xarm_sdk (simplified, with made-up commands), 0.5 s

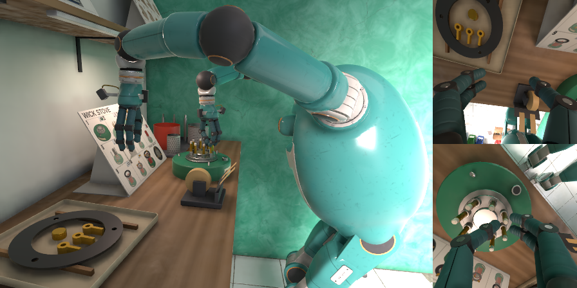R 451 -53 134, -10 2 -99, -83 56 10, 15, tips 0 -16 145, 12 16 147, -12 15 147. L 543 336 214, 2 2 -100, 27 -96 -2, 72, tips 0 50 146, 12 -39 147, -12 -39 147. Base. Camera 148 945 386, 26 -94 -24, -96 -27 4
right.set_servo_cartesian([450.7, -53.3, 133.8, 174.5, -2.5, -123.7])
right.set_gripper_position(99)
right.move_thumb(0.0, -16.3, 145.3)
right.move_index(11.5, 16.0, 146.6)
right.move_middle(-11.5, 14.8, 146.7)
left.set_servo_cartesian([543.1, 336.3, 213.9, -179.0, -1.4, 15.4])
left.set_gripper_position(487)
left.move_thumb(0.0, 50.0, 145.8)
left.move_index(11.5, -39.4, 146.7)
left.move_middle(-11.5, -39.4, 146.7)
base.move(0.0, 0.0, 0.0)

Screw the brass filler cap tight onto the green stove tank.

right.set_servo_cartesian([444.7, -125.8, 180.7, 175.5, -1.9, -123.7])
right.set_gripper_position(100)
right.move_thumb(0.0, -17.2, 145.7)
right.move_index(11.5, 15.5, 146.3)
right.move_middle(-11.5, 15.1, 146.6)
left.set_servo_cartesian([573.3, 375.1, 177.1, -177.6, -2.4, 2.1])
left.set_gripper_position(278)
left.move_thumb(0.0, 29.8, 145.8)
left.move_index(11.5, -26.1, 146.8)
left.move_middle(-11.5, -26.1, 146.8)
base.move(-0.1, 0.0, 0.0)
